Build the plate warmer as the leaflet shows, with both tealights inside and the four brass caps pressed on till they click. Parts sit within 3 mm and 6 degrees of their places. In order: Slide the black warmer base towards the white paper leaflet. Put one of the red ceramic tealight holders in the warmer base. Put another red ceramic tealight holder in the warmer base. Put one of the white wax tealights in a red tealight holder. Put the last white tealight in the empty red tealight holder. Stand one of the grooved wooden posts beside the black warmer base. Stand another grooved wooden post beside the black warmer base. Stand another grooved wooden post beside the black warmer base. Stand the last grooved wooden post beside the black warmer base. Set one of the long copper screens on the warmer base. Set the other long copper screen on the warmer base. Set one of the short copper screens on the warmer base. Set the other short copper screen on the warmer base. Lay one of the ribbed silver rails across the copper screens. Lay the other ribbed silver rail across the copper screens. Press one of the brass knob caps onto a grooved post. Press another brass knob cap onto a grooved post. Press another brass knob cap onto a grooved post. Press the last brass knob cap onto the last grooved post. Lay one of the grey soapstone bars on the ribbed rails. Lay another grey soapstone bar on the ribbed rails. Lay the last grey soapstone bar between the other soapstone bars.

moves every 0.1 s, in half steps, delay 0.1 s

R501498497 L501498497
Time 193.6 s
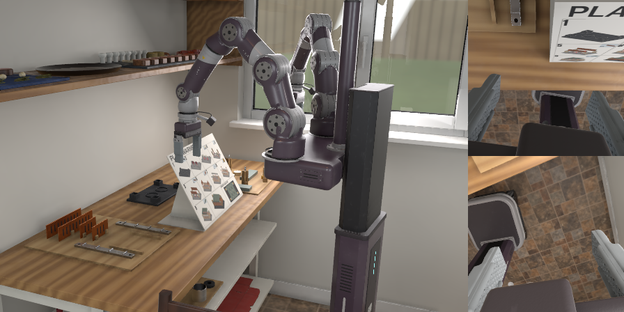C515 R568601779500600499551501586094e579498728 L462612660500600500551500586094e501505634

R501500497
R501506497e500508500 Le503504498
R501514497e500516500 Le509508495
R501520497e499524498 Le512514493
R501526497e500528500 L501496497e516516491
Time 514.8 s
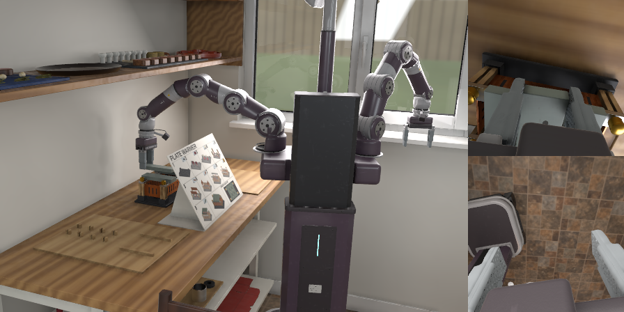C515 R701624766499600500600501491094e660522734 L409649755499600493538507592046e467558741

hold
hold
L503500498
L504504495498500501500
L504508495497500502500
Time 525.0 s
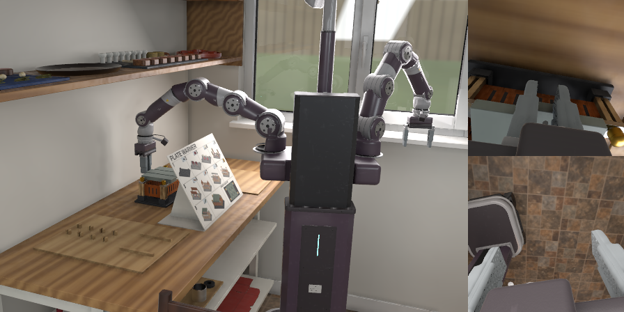C515 R701624766499600500600501491094e660522734 L408654756500600500538500593020e465561739

hold
hold
L502496499
hold
hold
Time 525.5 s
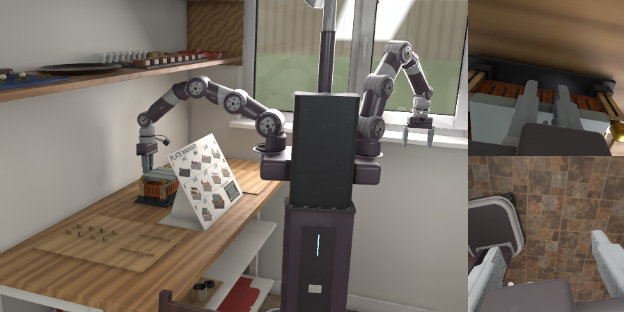C515 R701624766499600500600501491094e660522734 L410654755500600500538500593020e466560739

L498496501
L492494503
L492482503
L497468502500500503500
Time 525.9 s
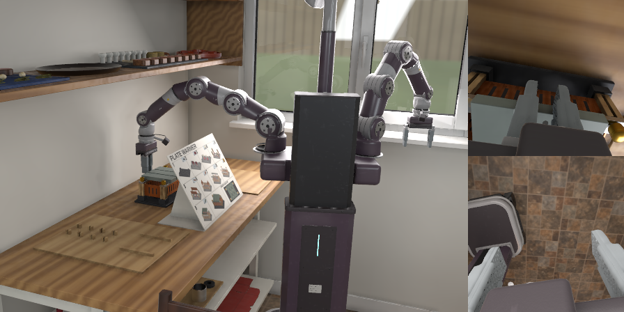C515 R701624766499600500600501491094e660522734 L409653756500600500538500593020e466560739

L510460510500504503500
L526462523500508500507
L540474535500512497500
L548490542499514498515
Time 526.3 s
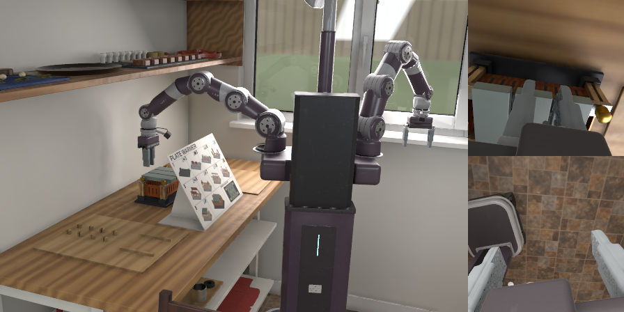C515 R701624766499600500600501491094e660522734 L412646759499600500541500591027e469555740

L557498552499518498500
L568500564499522498514
L578498574502524499500
L583498578502524499510
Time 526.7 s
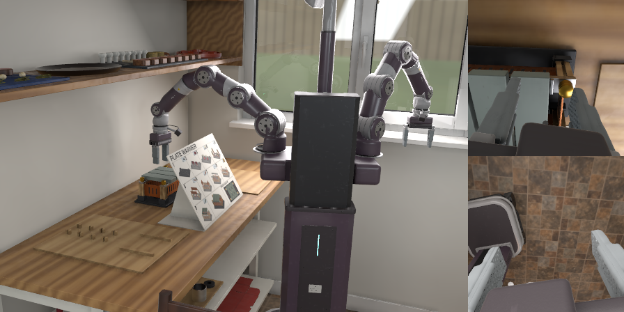C515 R701624766499600500600501491094e659522734 L424646771500600499554501584053e474549746

L580496573500524500500
L571490565500522500500
L565480559500520497500
L560470556500518497500
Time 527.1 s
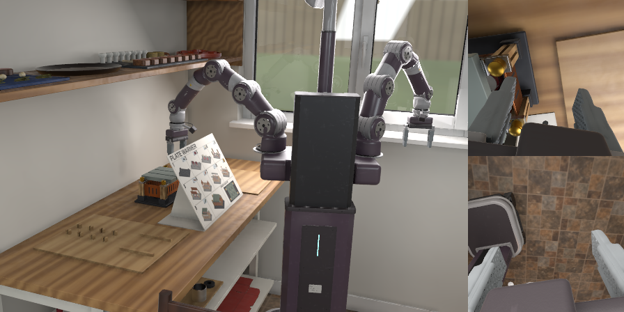C515 R701624766499600499600501491094e659522734 L440645786499600499567501575063e483544755

L556468554502518499500
L553476550502516499500
L547486545502516499500
L541490540500514500500
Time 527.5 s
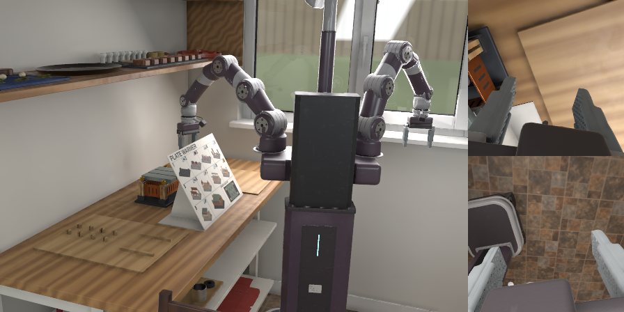C515 R701624766499600499600501491094e659522734 L450640796499600500574501567063e491540760

L529494526500510500500
L515496511
hold
hold
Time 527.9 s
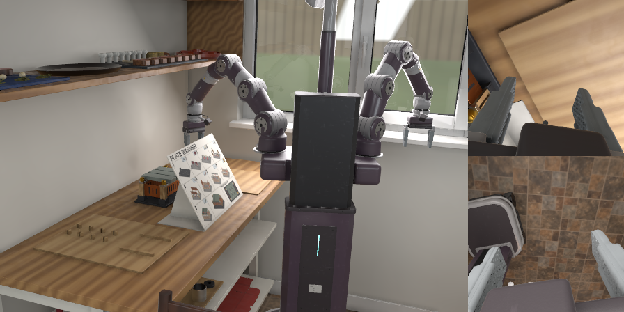C515 R701624766499600499600501491094e660522734 L457639802499600499579501561063e495540763

hold
hold
L499498498
L498498497
L498500497
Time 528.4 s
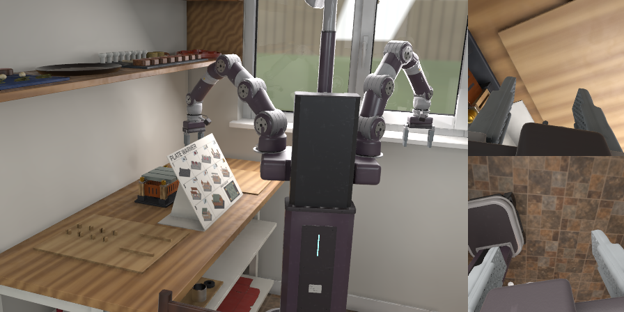C515 R701624766499600499600501491094e660522734 L456639802500600500579501561063e495540763

hold
L499498498
hold
hold
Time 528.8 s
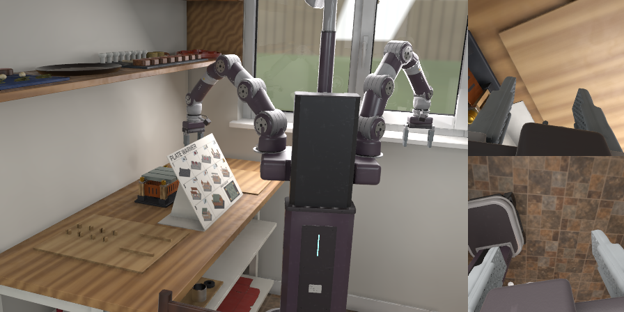C515 R701624766499600499600501491094e660522734 L456639802500600500579501561063e494540763

hold
hold
hold
hold
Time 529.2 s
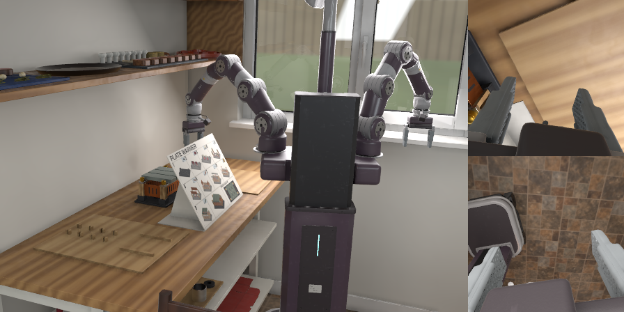C515 R701624766499600499600501491094e660522734 L456639802499600500579501561063e494540763

hold
hold
hold
hold
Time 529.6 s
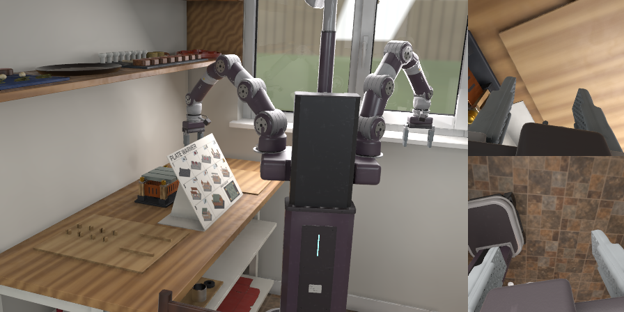C515 R701624766499600499600501491094e660522734 L456639802499600500579501561063e494540763

done
